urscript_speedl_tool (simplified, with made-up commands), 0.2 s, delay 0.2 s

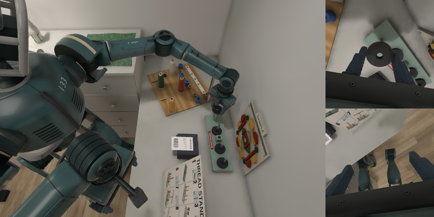R -123 484 104, 0 100 0, -41 0 -91, 110. L 242 730 502, 0 100 1, 60 1 -80, 49. Base. Camera 858, -3 82 57, 100 4 0

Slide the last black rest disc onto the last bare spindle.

right: speedl(in_tool([0.000, 0.000, 0.000, 0.00, 0.00, 0.00]), a=5)
right: rq_move(0)
left: speedl(in_tool([-0.002, 0.002, -0.002, 0.00, 0.00, 0.00]), a=5)
left: rq_move(152)
set_base([0.000, 0.000, 0.00])
